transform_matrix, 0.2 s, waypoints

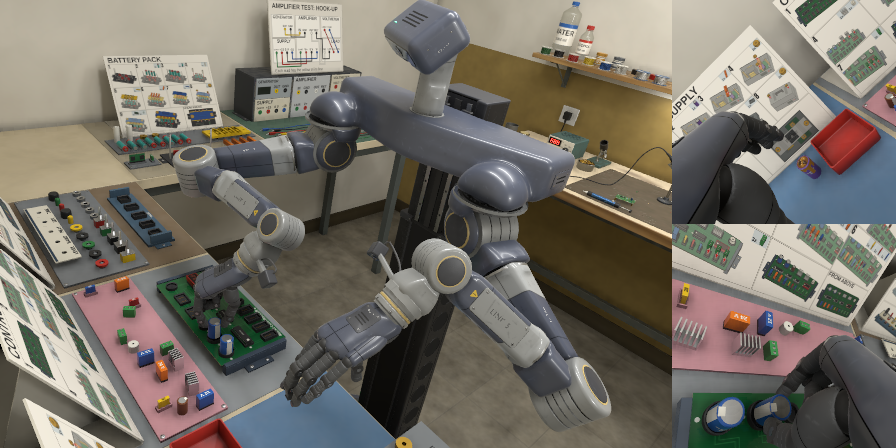R 439 -83 66, 0 -1 -100, 86 -50 1, 11, tips 15 28 124, 15 63 125, 6 45 62, -10 43 56, -22 41 51. L 440 236 191, 19 -4 -98, -96 20 -20, 96, tips 15 12 123, 21 -106 124, 4 -106 125, -13 -107 122, -28 -104 102. Base. Camera 832 599 741, -62 -62 -48, -75 64 14
right matrix: 0.504 0.863 -0.001 0.439 0.863 -0.504 -0.013 -0.083 -0.012 0.006 -1.000 0.066; gripper: 0.011; thumb: 0.015 0.028 0.124; index: 0.015 0.063 0.125; middle: 0.006 0.045 0.062; ring: -0.010 0.043 0.056; little: -0.022 0.041 0.051
left matrix: -0.202 -0.960 0.192 0.440 -0.979 0.198 -0.040 0.236 0.001 -0.196 -0.981 0.191; gripper: 0.096; thumb: 0.015 0.012 0.123; index: 0.021 -0.106 0.124; middle: 0.004 -0.106 0.125; ring: -0.013 -0.107 0.122; little: -0.028 -0.104 0.102
base: 0.000 0.000 0.000

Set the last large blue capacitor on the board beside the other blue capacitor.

right matrix: 0.534 0.845 0.009 0.439 0.845 -0.534 -0.010 -0.083 -0.003 0.013 -1.000 0.065; gripper: 0.000; thumb: 0.016 0.040 0.121; index: 0.017 0.053 0.122; ring: -0.010 0.044 0.055
left matrix: -0.202 -0.958 0.205 0.440 -0.979 0.200 -0.031 0.235 -0.011 -0.207 -0.978 0.191
